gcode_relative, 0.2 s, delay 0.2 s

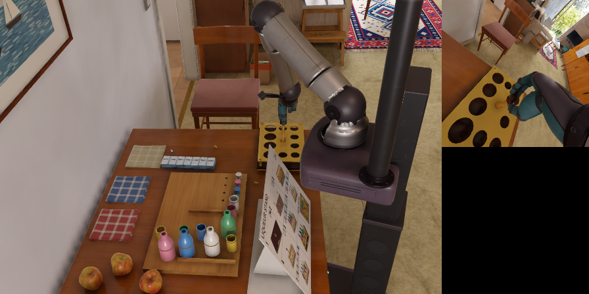R 344 -369 159, 0 0 -100, 33 -94 0, 21, tips 14 29 124, 25 64 125, 5 66 125, -10 43 56, -22 41 51. Base. Camera -72 1106 1200, 34 -72 -61, -92 -38 -7

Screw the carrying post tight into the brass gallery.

G91 G1 X0.0 Y0.0 Z0.0 A0.0 B0.0 C-3.5 S6.0
